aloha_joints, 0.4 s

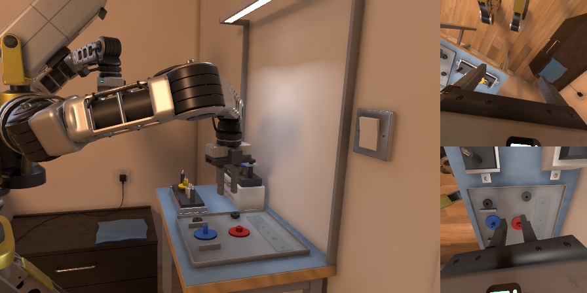R joints 115 48 -118 97 -74 79 -37, 467 -245 902, 1 1 -100, 99 -16 0, 29. L joints 129 44 -90 121 -52 98 -100, 292 137 1064, 0 0 -100, 0 100 0, 110. Torso joints 322. Base. Camera -40 -886 1168, 59 79 -18, 80 -59 3
[2.257, 0.764, -1.575, 2.112, -0.899, 1.707, -1.745, 1.00, 2.006, 0.831, -2.053, 1.695, -1.300, 1.383, -0.642, 0.26, 0.322, 0.000, 0.000, 0.000]

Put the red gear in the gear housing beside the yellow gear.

[2.256, 0.765, -1.576, 2.114, -0.901, 1.706, -1.745, 1.00, 1.954, 0.950, -2.124, 1.677, -1.371, 1.320, -0.758, 0.26, 0.323, 0.000, 0.000, 0.000]
